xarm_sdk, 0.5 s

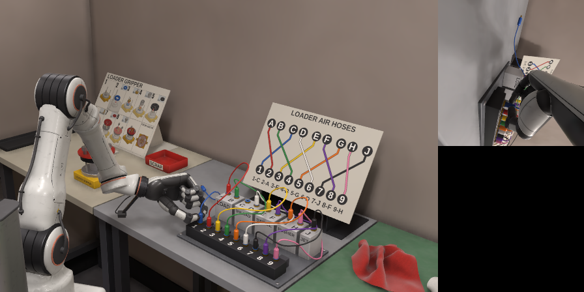R 512 -277 67, -31 -86 -40, 93 -36 5, 0, tips 20 52 153, 26 81 157, 9 64 89, -15 61 79, -32 60 73. Base. Camera -938 -658 890, 91 21 -36, 23 -97 2
arm.set_servo_cartesian([512.1, -277.5, 66.5, 173.3, 66.2, 62.7])
arm.set_gripper_position(0)
arm.move_thumb(20.3, 52.4, 153.4)
arm.move_index(25.8, 81.3, 157.0)
arm.move_middle(9.2, 64.2, 88.8)
arm.move_ring(-14.6, 61.5, 79.5)
arm.move_little(-32.0, 59.8, 72.8)
base.move(0.0, 0.0, 0.0)

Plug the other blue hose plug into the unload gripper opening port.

arm.set_servo_cartesian([566.9, -244.9, 100.4, 170.1, 55.4, 56.0])
arm.set_gripper_position(51)
arm.move_thumb(22.8, 46.3, 154.0)
arm.move_index(25.7, 88.3, 156.1)
arm.move_middle(9.2, 62.9, 97.5)
arm.move_ring(-14.6, 58.7, 86.5)
arm.move_little(-29.9, 55.6, 78.8)
